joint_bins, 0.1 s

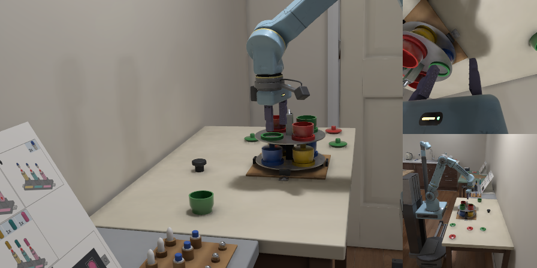R joints 8 16 9 114 -19 59 4, 480 -5 1008, 0 0 -100, 28 96 -1, 62. Torso joints 488. Base. Camera 265 1160 1287, 31 -92 -24, -95 -30 -6

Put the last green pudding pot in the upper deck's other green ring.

127 135 139 121 120 129 131 219 128 128 128 128
